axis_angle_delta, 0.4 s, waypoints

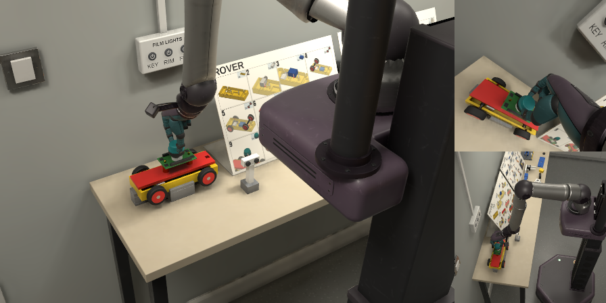R 541 148 140, 1 0 -100, 100 -1 1, 19, tips 15 24 124, 15 70 125, 6 45 63, -10 43 56, -22 41 51. Base. Camera -474 589 884, 71 -41 -57, -51 -86 -1

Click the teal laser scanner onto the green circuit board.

position: -0.3 0.1 -0.2; rotation: -0.18 0.53 0.83 0.5; gripper: 0.4; thumb: 0.2 1.4 -0.3; index: 0.2 -1.3 -0.4; middle: 0.0 0.0 0.0; ring: 0.1 -0.1 0.0; little: 0.1 -0.1 0.1
base: 0.0 0.0 0.0
